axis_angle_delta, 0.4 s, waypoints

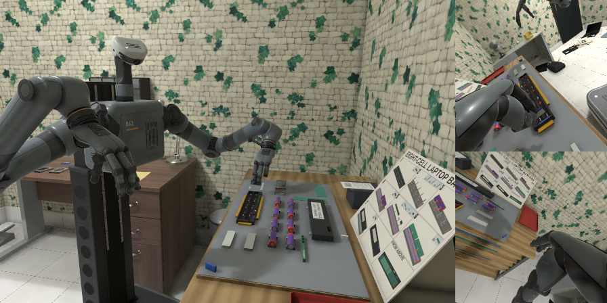R 399 -404 237, 0 -1 -100, 100 -1 0, 96, tips 17 -13 122, 29 106 123, 6 107 125, -18 107 121. L 499 243 72, -8 -11 -99, -22 97 -9, 0, tips 16 -43 122, 24 -54 125, 6 -54 124, -13 -42 57. Base. Camera 922 -881 461, -43 87 -22, 89 45 2

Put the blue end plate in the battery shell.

right position: 0.0 0.0 0.0; thumb: 0.0 0.0 0.0; index: 0.0 0.0 0.0; middle: 0.0 0.0 0.0; ring: 0.0 0.0 0.0
left position: -0.6 -0.8 -2.0; rotation: -0.34 0.94 0.00 0.8; gripper: 0.0; thumb: 0.5 -3.0 -1.6; index: -0.2 1.9 -0.9; middle: 0.0 1.6 -0.9; ring: 0.0 0.0 0.0
base: 0.0 0.0 0.0
